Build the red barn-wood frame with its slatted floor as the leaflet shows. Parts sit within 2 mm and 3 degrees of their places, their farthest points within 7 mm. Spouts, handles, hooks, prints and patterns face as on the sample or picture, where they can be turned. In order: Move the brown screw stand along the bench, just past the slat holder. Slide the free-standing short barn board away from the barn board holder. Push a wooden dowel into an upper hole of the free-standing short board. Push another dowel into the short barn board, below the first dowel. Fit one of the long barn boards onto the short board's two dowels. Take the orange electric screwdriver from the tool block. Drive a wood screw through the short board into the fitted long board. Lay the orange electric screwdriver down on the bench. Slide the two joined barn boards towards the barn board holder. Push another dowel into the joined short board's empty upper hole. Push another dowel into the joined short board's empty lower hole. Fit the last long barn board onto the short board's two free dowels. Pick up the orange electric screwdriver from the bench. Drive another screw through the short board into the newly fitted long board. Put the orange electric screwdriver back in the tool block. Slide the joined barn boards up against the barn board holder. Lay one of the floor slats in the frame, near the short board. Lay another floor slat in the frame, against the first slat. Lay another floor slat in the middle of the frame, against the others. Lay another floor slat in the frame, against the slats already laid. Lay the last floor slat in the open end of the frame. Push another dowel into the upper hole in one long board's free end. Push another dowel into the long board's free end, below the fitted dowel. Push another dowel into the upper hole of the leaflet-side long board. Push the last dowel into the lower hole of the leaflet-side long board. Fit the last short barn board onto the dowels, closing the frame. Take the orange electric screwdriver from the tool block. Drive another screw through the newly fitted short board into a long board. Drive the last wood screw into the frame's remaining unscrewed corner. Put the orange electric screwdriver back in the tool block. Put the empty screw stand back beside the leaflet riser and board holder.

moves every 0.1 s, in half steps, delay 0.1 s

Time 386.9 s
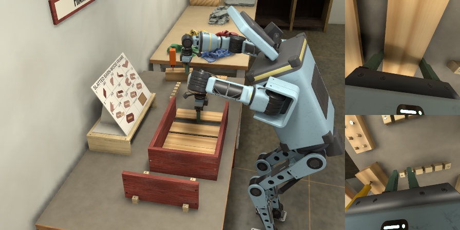C533 R517750758500600500476500403024e594701752 L533779668500600500524500597091e526685602

L495500470
L494500473e499486480
Re498496500 L494498475e501488480
L496498474
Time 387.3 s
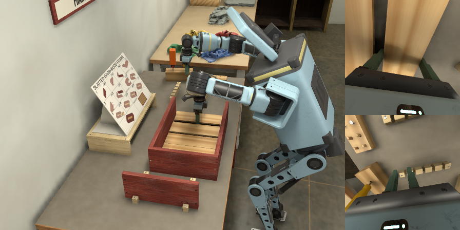C533 R517750758500600500476500403024e594701752 L531779662500600500524500597091e525683596

L494500479
L497500480
L498500488
L497500492
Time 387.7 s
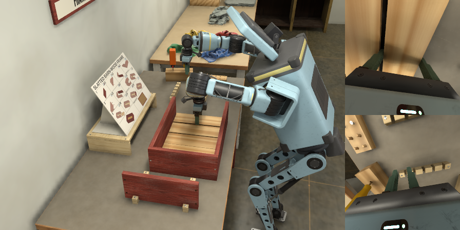C533 R517750758500600500476500403024e594700752 L530779657500600500524500597091e524683592

hold
hold
hold
L502500500500500500510
hold
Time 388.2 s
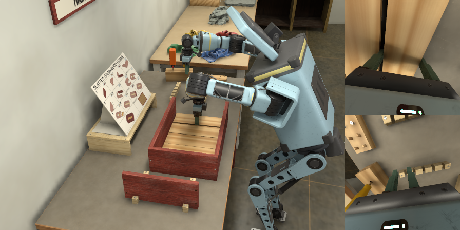C533 R517750758500600500476500403024e594700752 L530779656500600500523500597091e524683591

hold
L500500500
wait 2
L500500500494500501500
L500500500487500504500
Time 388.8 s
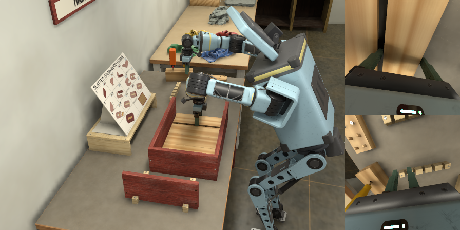C533 R517750758500600500476500403024e594700752 L530779656500600500523500597101e524683591

L500494500481500505500
L500486500478500504500
L500486498482500503500
L498494490
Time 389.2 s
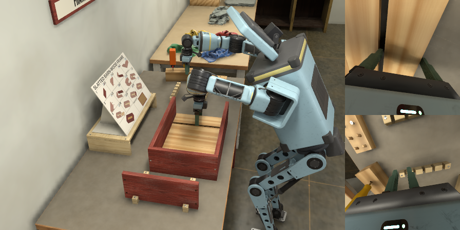C533 R517750758500600500476500403024e594700752 L530777656497599487523513596101e526681598

L496498487
L496500487
L498500490
L499500494
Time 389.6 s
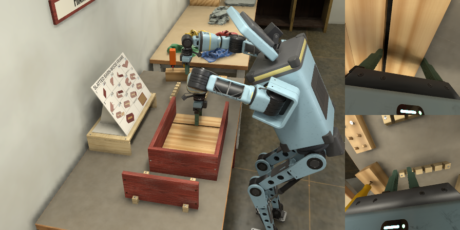C533 R517750758500600500476500403024e594700752 L529776654496599483523517596101e526680598

L500498498
L500494500
L501486504
L503476508
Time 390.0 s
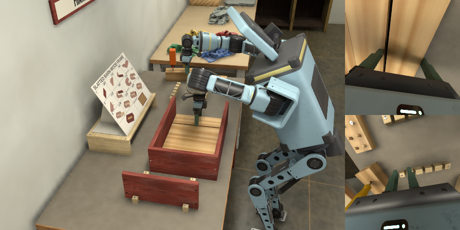C533 R517750758500600500476500403024e594700752 L529776653496599483523517596101e526680597

L504468510
L501462508
L501468504
hold
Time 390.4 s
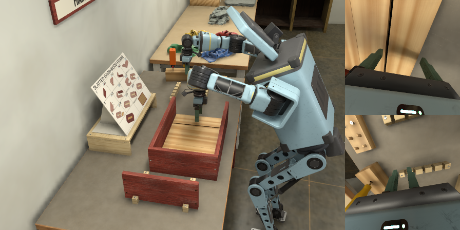C533 R517750758500600500476500403024e594700752 L530769655496599483523517596101e527677597

hold
L500500500
hold
Le498506498
Le490526489
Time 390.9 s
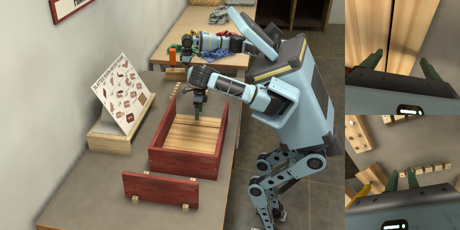C533 R517750758500600500476500403024e594700752 L530767655496599483523517596101e527676596

Le482550479
L498502498e480560475
Re500496500 Le485558480
L500502498e489556484
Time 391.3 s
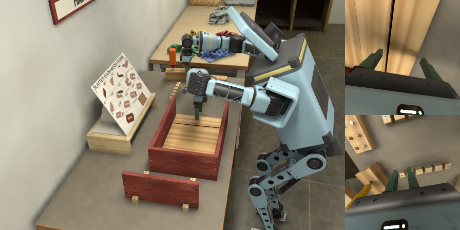C533 R517750758500600500476500403024e594700752 L530767655497599483523517596101e524685592

L502502498498500500500e491560483
Le494560491
L500502498
hold
